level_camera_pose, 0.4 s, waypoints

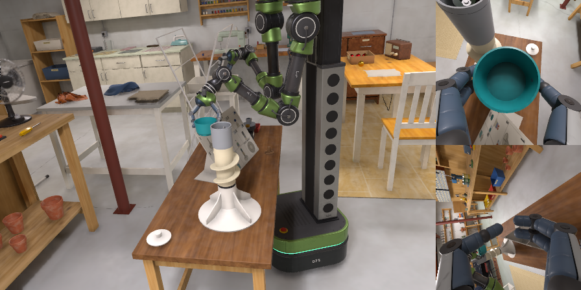R -32 414 2015, -71 56 -42, 33 80 50, 16, tips 0 -17 130, 12 16 131, -12 16 131. L -101 491 1333, -8 76 -65, -99 -1 11, 83, tips 0 48 145, 12 -53 147, -12 -51 146. Base. Camera 852, -4 41 91, 100 10 0
R492603754429556458533580550016t500500500i500500500m500500500 L475623583492576435401499511083t500500500i500500500m500500500 B500500500

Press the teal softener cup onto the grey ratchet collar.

L489603583503576435400501496068t500470495i500526498m500527498
